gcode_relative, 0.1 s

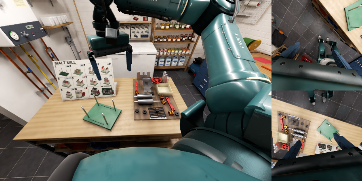R 395 -134 375, 0 0 -100, 0 100 0, 110. L 298 271 367, 0 0 -100, 0 -100 0, 110. Base. Head -32 43. Camera 100 -44 555, 62 -39 -68, -53 -85 0

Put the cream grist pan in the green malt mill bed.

T1 G91 G1 X0.7 Y-2.8 Z0.0
